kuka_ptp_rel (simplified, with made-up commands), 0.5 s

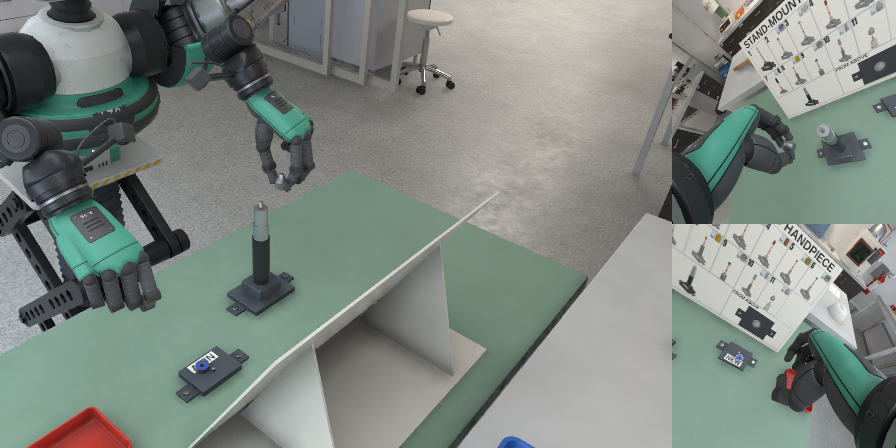R joints 96 70 -77 118 -113 71 -129, 530 -235 152, 3 7 -100, 100 0 3, 11, tips 17 28 106, 18 66 107, 6 43 75, -9 40 66, -21 39 60. L joints 137 34 -112 117 81 -79 96, 486 72 190, 0 -1 -100, -97 -26 0, 12, tips 15 -33 124, 24 -61 126, 6 -58 124, -10 -43 56, -22 -42 51. Torso joints 221. Base. Camera 1066 -528 656, -51 66 -55, 76 64 6

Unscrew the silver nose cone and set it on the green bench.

R: PTP_REL {A1 0.04, A2 0.02, A3 0.03, A4 0.00, A5 0.05, A6 0.02, A7 -0.03}
L: PTP_REL {A1 -4.25, A2 11.13, A3 -5.61, A4 7.26, A5 -9.74, A6 15.79, A7 -17.50}
L: GRIP(0.2)
L: SET_thumb({thumb_x -0.9, thumb_y 4.0, thumb_z 0.9})
